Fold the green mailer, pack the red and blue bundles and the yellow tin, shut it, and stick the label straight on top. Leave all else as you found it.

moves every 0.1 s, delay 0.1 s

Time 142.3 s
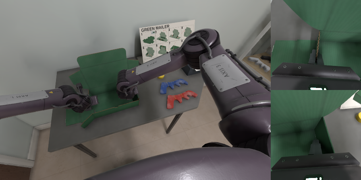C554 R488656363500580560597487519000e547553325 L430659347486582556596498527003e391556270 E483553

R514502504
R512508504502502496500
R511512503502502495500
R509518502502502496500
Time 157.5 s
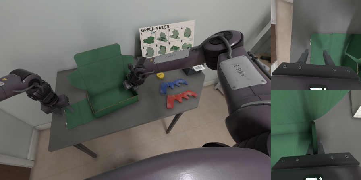C553 R488657375479587544590500544009e562553325 L401656326508600504590491543050e380553259 E483553

hold
hold
L503507497499499500500
L504514494499498500500
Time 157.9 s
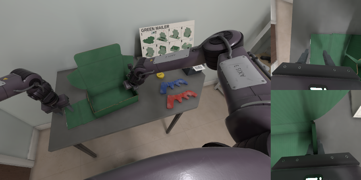C553 R488657375479587544590500544009e562554325 L401657326508600504590491543050e380554259 E483553

L503515496
L502512500
L507507504
L512502506
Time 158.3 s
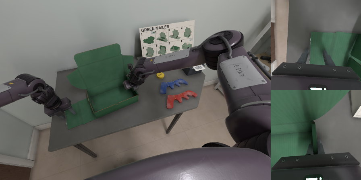C553 R488657375479587544590500544009e562554325 L402662325507600504589492544051e381557260 E483553

L512498506
L508492504501500498500
L510483505502500496500
L514476507503500495500
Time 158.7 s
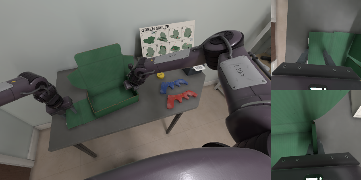C553 R489657375479587544590500544009e562553325 L404658326508600504589491545053e381555260 E483553

L522472511503501495500
L526471513503501494500
Re496511501 L518478508503501494507e498490497
L502491501502501495500
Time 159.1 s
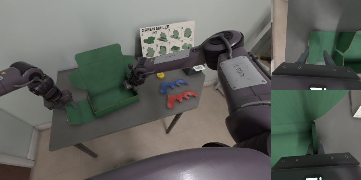C553 R488657375479587544590500544009e562553325 L410646329513599507589486544051e380550259 E483553

L485510492
L476526489
L481534491
L493531497
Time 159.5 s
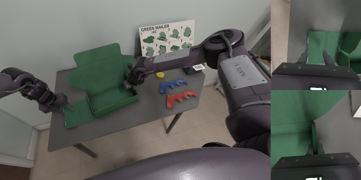C553 R488657375479587544590500544009e562553325 L402655324515599507588483544050e378553255 E483553

L505519503502500501500
L513505506504500502500
L513493506507500503500
L511486505510500504489
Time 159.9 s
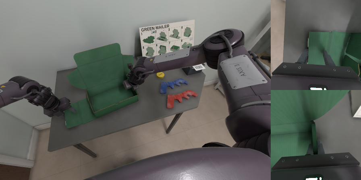C553 R488657375479587544590500544009e562553325 L404659326512598513589483543052e377555254 E483553

L514481507512500504500
L517478508512501503470
L518481508512502502500
L515486507512501501460
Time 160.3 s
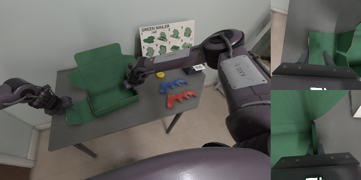C553 R488657375479587544590500544009e562553325 L409650328506595531590481539040e374553248 E483553

L511487506508497500468
L509487505504493499500
L506491504
hold
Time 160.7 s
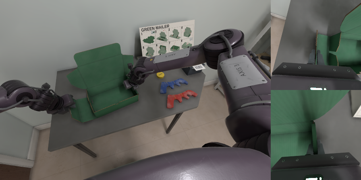C553 R488657375479587544590500544009e562553325 L413645330504592539588478543006e373553245 E483553

hold
L501500501500500500494
hold
L501499501
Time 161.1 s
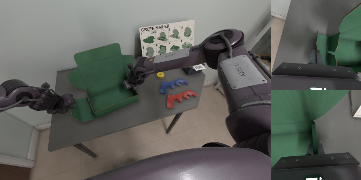C553 R488657375479587544590500544009e562553325 L413645330504592539587477543003e373553245 E483553

L504492503498500503500
L508484505497500506500e507488519
L515478508495500510500
L521475510493500513500
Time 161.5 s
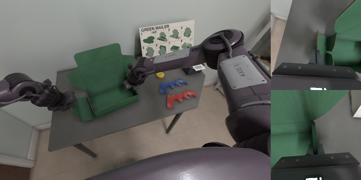C553 R488657375478587543590500544009e562553325 L416639332496594535589487544002e376549253 E483553

L527475513493500513500
L531478516494500512500e541479548
L534485517495500509500e547473544
L533490517497501507500e546475535
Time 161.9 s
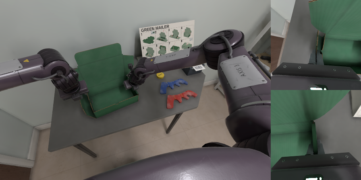C553 R488657375478587543590501544009e562553325 L429630338479594526589507545002e393539273 E483553

L521495510e528487519
L508498504
L501500501501500499500
hold
